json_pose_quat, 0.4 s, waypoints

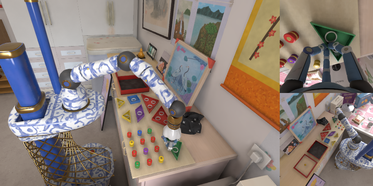R 530 -350 30, 1 0 -100, 59 -80 1, 4, tips 0 -7 147, 11 7 147, -8 5 147. Base. Camera 223 -821 723, 22 79 -56, 97 -25 4
{"arm": {"position": [0.530, -0.350, 0.030], "rotation": [0.003, 0.950, 0.313, 0.002], "gripper": 0.004, "thumb": [0.000, -0.007, 0.147], "index": [0.011, 0.007, 0.147], "middle": [-0.008, 0.005, 0.147]}, "base": [0.000, 0.000, 0.000]}

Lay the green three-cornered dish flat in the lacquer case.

{"arm": {"position": [0.530, -0.350, 0.035], "gripper": 0.022, "thumb": [0.000, 0.013, 0.132], "index": [-0.018, -0.011, 0.125], "middle": [0.020, -0.011, 0.124]}}
